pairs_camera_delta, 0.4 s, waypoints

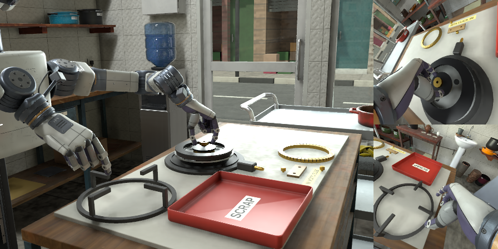R -211 91 818, 20 82 54, 89 9 -46, 55, tips 15 -1 125, 15 94 125, 7 44 74, -10 40 66, -21 39 60. L 55 51 1190, 3 97 24, -98 8 -20, 28, tips 15 -17 124, 15 -76 125, 6 -43 74, -10 -40 66, -22 -39 60. Base. Camera 406, -3 -97 -23

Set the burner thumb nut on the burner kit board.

R: position x=+0 y=+0 z=+0 grip=-1 thumb thumb_x=+0 thumb_y=+0 thumb_z=+0 index index_x=+0 index_y=+0 index_z=+1 middle middle_x=+0 middle_y=+0 middle_z=+0 ring ring_x=+0 ring_y=+0 ring_z=-1 little little_x=+0 little_y=+0 little_z=+0 | L: position x=+0 y=+0 z=+0 rotation rx=-0.3 ry=+0.6 rz=+0.1 grip=-7 thumb thumb_x=+0 thumb_y=-5 thumb_z=+0 index index_x=+0 index_y=+5 index_z=+0 middle middle_x=+0 middle_y=+0 middle_z=+0 ring ring_x=+0 ring_y=+0 ring_z=+0 little little_x=+0 little_y=+0 little_z=-1
